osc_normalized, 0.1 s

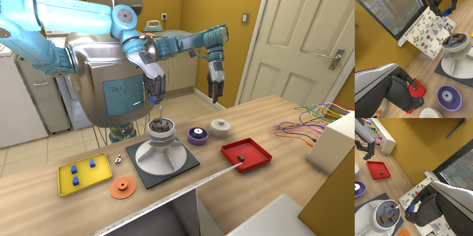R 499 -35 1071, 0 -1 -100, 98 18 0, 8, tips 15 31 124, 16 65 125, 7 45 63. L 507 225 1008, 1 0 -100, -91 41 -1, 18, tips 15 -24 124, 15 -70 126, 6 -44 74. Base. Camera 932 -271 1328, -66 51 -56, 58 81 4

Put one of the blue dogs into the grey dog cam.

[0.000, 0.089, -0.014, 0.010, -0.001, -0.105, 1.00, 0.000, 0.000, 0.000, 0.000, 0.000, 0.000, 0.000, 0.000, 0.000, 0.000, 0.000, 0.000, 0.000, 0.000, 0.000, 0.64, 0.000, 0.000, 0.000, 0.000, 0.000, 0.000, 0.000, 0.000, 0.000, 0.000, 0.000, 0.000]
